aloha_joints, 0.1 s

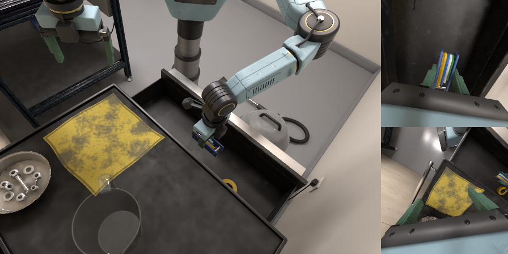R joints 85 57 -64 113 -84 111 -124, 397 -281 335, 0 0 -100, 0 100 0, 110. L joints 84 14 -106 78 -91 72 -71, 483 48 96, -1 0 -100, -71 70 1, 36. Torso joints 360. Camera 845 -71 735, -54 9 -84, 2 100 9
[1.465, 0.249, -1.845, 1.353, -1.596, 1.260, -1.231, 0.32, 1.482, 0.994, -1.121, 1.966, -1.468, 1.935, -2.162, 1.00, 0.360]

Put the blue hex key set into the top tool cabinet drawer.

[1.386, 0.219, -1.874, 1.278, -1.644, 1.193, -1.253, 0.00, 1.482, 0.995, -1.121, 1.966, -1.467, 1.935, -2.162, 1.00, 0.360]
